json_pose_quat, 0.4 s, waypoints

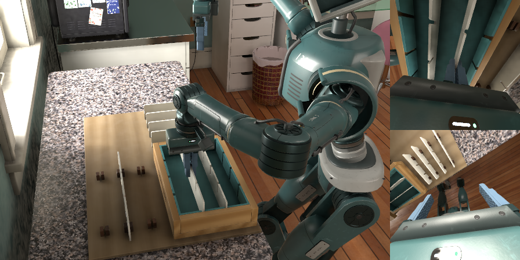R 399 -121 278, 0 0 -100, 0 -100 0, 110. L 392 272 77, -1 0 -100, 95 32 0, 4. Base. Camera 286 1167 773, 9 -84 -54, -99 -11 0
{"right": {"position": [0.399, -0.121, 0.278], "rotation": [0.001, -1.000, 0.001, 0.001], "gripper": 0.110}, "left": {"position": [0.392, 0.272, 0.077], "rotation": [0.002, -0.581, -0.814, 0.001], "gripper": 0.004}, "base": [0.000, 0.000, 0.000]}

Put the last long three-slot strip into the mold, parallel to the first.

{"left": {"position": [0.392, 0.272, 0.067], "gripper": 0.001}}
